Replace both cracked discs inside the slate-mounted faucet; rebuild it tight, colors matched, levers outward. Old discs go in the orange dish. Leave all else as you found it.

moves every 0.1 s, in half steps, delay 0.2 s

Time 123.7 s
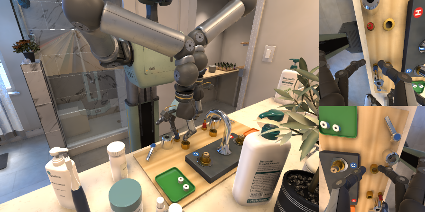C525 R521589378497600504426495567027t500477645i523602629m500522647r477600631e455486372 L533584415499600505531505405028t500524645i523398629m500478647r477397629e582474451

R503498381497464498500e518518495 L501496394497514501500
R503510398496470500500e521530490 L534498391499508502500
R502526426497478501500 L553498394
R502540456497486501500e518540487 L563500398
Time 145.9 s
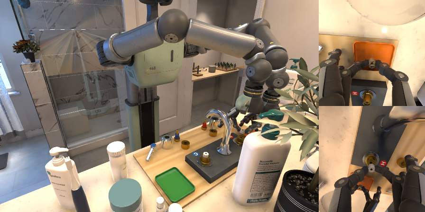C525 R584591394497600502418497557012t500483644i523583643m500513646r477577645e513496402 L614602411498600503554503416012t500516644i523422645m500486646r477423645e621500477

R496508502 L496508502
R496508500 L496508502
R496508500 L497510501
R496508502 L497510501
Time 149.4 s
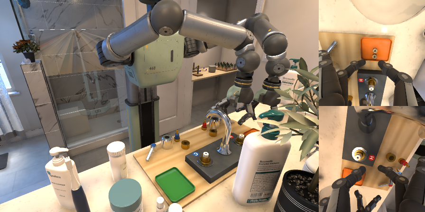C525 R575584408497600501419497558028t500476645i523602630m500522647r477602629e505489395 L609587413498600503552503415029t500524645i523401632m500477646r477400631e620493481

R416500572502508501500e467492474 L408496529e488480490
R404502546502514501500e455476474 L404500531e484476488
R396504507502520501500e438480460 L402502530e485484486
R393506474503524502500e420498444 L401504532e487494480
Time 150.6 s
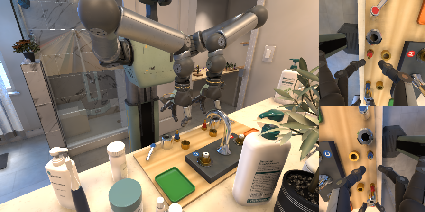C525 R521591409497600506446494584028t500476645i523602629m500522647r477603629e464491371 L557590429498600505554505416029t500524645i523397629m500477646r477397629e611489468

L501498503499500502500
L498498503
hold
hold
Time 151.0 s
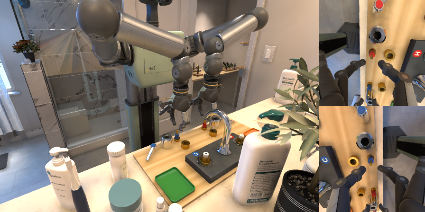C525 R521593408496600505447493584028t500476645i523602629m500522647r477603629e464491371 L557592429497600505554506416029t500524645i523397629m500477646r477397629e611489467

hold
R502498501
hold
hold
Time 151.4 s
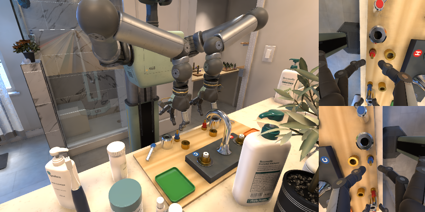C525 R521593408496600505447493584028t500476645i523602629m500522647r477603629e465491371 L556592429497600505554506416029t500524645i523397629m500477646r477397629e611489467

hold
R497534501 L500532504
R497564501499500497500 L501562506
R498564499 L501560503
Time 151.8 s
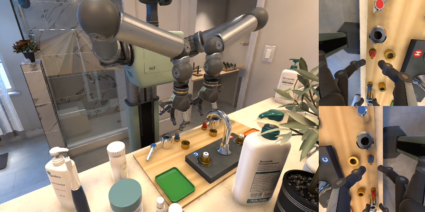C525 R521595408496600505447494584028t500476645i523602629m500522647r477603629e465493371 L556594430497600505554505416029t500524645i523397629m500477646r477397629e611491466

R498542499 L500540500500500500500
R498520503 L498520503
hold
hold
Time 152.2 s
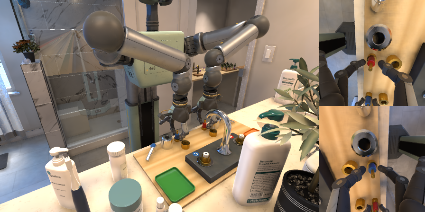C525 R521606408497600505447494584028t500476645i523602629m500522647r477603629e468500369 L557604429497600505554506416029t500524645i523397629m500477646r477397629e612498463

hold
Rt500502500m500498500 Lt500499500m500501500
Rt500506500m500494500 Lt500496500m500504500
Lm500508500
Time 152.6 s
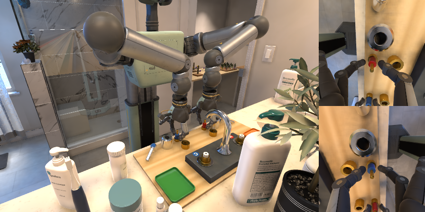C525 R521605408497600505446494584028t500476645i523602629m500522647r477603629e468500369 L557604430497600505554506416029t500524645i523397629m500477646r477397629e612498463

Rt500506500m500494500 Lt500496500m500504500
Rt500503499m500496499 Lt500496500m500504500
Rt500509496i500497502m500486494r500496503 Lt500496500m500504500
Rt500512495i500494505m500482492r500494505 Lt500496500
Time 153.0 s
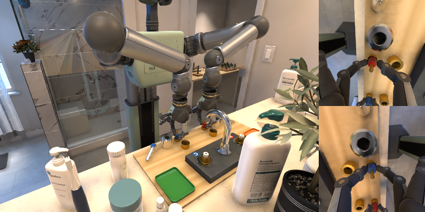C525 R521605408497600505447494584017t500482645i523602629m500516647r477603629e468500369 L557604430497600505554506416019t500520645i523397629m500483646r477397629e612498463

Rt500511496i500494505m500484493r500494505 Lt500496499i500501501m500506498r500501501
Rt500511496i500494505m500483493r500494505 Lt500490496i500505505m500517493r500505505
Ri500494505m500482493r500494505 Lt500484493i500506505m500525488r500506505
Rt500512495i500493505m500482492r500493505 Lt500485493i500506505m500522489r500506505
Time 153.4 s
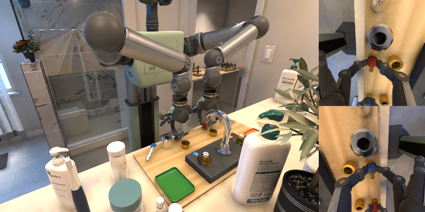C525 R521605408497600505447494584013t500484644i523596635m500514646r477596635e468500369 L557604430497600505554506416014t500518645i523398630m500486646r477399630e612498463

Ri500493504r500493504 Lt500485494i500506505m500522490r500506505
Rr500494504 Li500506505m500521490r500506505
Ri500495503m500481492r500493504 Li500507505r500507505
Ri500493504r500493504
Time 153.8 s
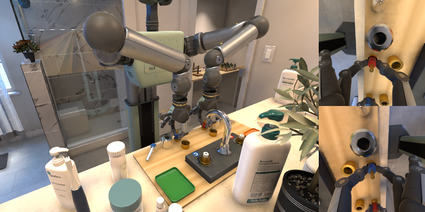C525 R521605408497600505447494584013t500484644i523588640m500514646r477588640e468500369 L557604430497600505554506416012t500517644i523406636m500487646r477406636e612498463

R499492502i500493504r500496502 L499492502
R499458502t500513495m500480491r500497501e490468508 L499458502i500504502r500503502e499470513
R500422500r500497501 L500422500e497446527
R504410493i500498501r500497501 L506410494i500504503r500503502
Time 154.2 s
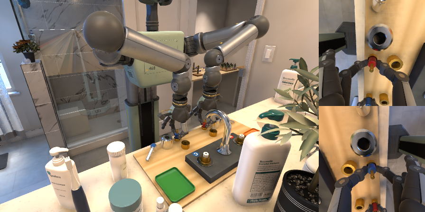C525 R521602408497600505447494584013t500484644i523581644m500514646r477582644e467497370 L557601430497600505553506416012t500517644i523412640m500487646r477411640e611495464

R510422480m500479491r500497501 L515420481t500486495i500505503r500501501
R530452450t500514494i500499500m500479490 L531452451i500503501
R548478421 L548480424i500499499m500520491r500499499
R558496402 L562496407i500501500r500498499e481500474
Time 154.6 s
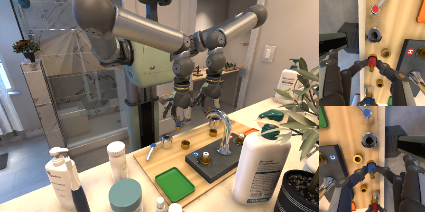C525 R524586403498600505446494584013t500484644i523579645m500514646r477578645e462488372 L560585424497600505553505416012t500517644i523418644m500487646r477413641e611486470

R561500397i500499500 L566500400t500487495i500503501e475502465
R559498400 L564498403m500519492e469506459
R554496408 L560498413t500488495i500503501m500518492e467510455
R540496430 L545496434i500503501
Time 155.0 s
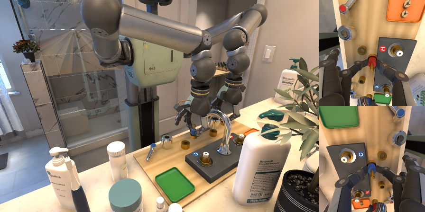C525 R538586380497600506447493584013t500484644i523578645m500514646r477578645e469489374 L575584403496600506553507416013t500517644i523420644m500486646r477413641e606487463

R526498455 L529498459
R512500481 L512498481m500517492
R502498497
L498498503t500489496m500517493
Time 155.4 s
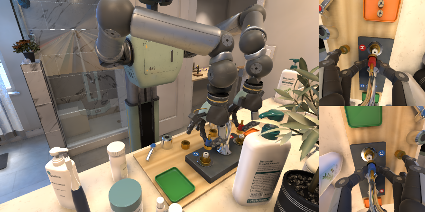C525 R544586369497600506446494584013t500484644i523578645m500514646r477578645e476490375 L582584392497600505553506416013t500517644i523422645m500486646r477413641e602488457

hold
hold
hold
R497500501 L501500503
R496502500 L502502504
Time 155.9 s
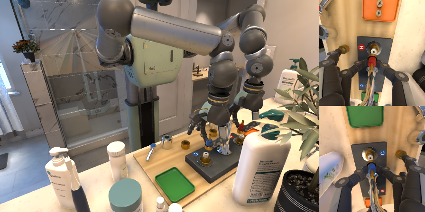C525 R544586369497600505447494584013t500484644i523578645m500514646r477578645e475490375 L582584392497600505553506416013t500517644i523422645m500486646r477413641e602488457

R494504498 L504504505
R492504497 L504506505
R491504499 L504506505
R493506500 L506504506
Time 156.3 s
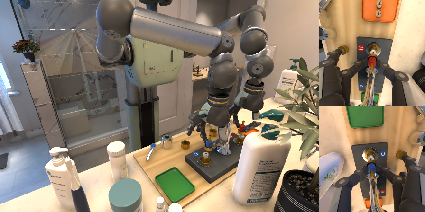C525 R543587368497600505447494584013t500484644i523578645m500514646r477578645e475491375 L583585392497600505553506416013t500517644i523422645m500486646r477413641e602489458

R494506498 L506504506
R494504498 L504506505
R494504498 L502506504
R497508501 L501506503
